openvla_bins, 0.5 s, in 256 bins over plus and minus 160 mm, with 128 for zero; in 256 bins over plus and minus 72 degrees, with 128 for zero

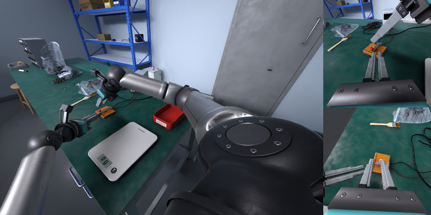R -300 -22 565, -61 40 68, 48 -50 72, 22. L -308 36 539, 8 -28 96, 100 5 -6, 5. Camera 389, 0 -82 -57

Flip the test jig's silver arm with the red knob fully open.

122 134 132 128 128 128 69 130 126 138 128 128 128 25
